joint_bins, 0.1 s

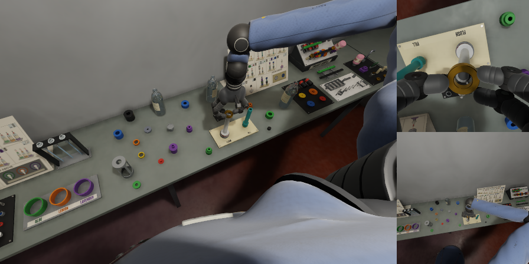R joints 93 59 -113 122 -73 -11 74, 591 -361 195, 1 -3 -100, 21 98 -3, 31, tips 0 -28 159, 15 26 161, -15 25 160. Torso joints 909. Base. Head -21 57. Camera 122 -34 891, 51 -19 -84, -36 -93 0

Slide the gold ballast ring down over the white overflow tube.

128 128 128 128 128 128 128 27 128 128 128 128 128 128 128 128 128 128 128 128 128 128 128
